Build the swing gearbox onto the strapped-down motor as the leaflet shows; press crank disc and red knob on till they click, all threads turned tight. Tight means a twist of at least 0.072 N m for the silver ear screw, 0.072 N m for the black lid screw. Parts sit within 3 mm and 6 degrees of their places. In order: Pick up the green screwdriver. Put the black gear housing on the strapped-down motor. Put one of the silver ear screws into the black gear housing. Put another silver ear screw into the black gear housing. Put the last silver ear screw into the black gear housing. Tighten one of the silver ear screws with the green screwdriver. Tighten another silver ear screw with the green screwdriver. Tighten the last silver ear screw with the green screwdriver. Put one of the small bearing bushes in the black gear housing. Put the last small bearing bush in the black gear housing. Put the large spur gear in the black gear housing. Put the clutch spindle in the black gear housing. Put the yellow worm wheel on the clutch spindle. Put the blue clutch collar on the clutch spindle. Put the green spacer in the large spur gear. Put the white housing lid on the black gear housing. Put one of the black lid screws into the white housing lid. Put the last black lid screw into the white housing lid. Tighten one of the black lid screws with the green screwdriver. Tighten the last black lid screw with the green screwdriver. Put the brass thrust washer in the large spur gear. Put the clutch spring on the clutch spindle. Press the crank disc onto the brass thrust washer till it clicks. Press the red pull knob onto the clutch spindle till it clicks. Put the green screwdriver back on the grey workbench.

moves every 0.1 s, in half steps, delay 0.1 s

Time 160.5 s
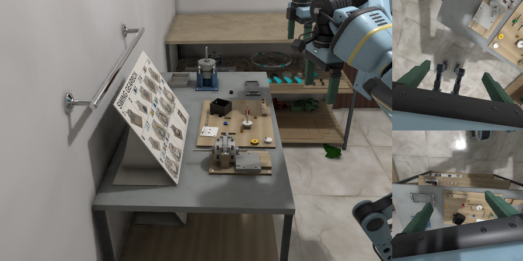C531 R587616583500600500519500402110e653583618 L578615483499600500480499598110e620596428

hold
R500494500 L500494500
R503482501e496492510 L503482501e503484503
R504466500e493480516 L505466502e508466503
R503454501e494466513 L504452500501500502500e511454506
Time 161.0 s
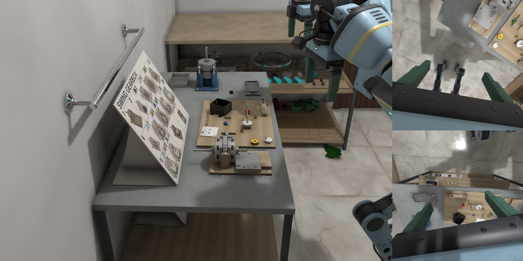C531 R588613583500600500519500402110e653582619 L579612483499600500480499598110e620595428

R502448499501500502500e495460504 L502446499e511454511
R500450500e497460503 L499450498e510454513
R500458500e499460503 L498458501e508458510
R498460501e498460501 L498460501e507460508
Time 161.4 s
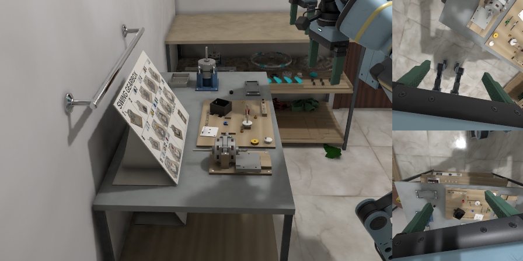C531 R588602583499600500519500402110e652574620 L579601483499600501480499598110e622585430

R497460499e498460501 L500462500e507460508
R499462498e496462502 L499464498e507460506
R500462500e496462502 L497462499e507460508
R498462501e496462502 L498462501e507460508
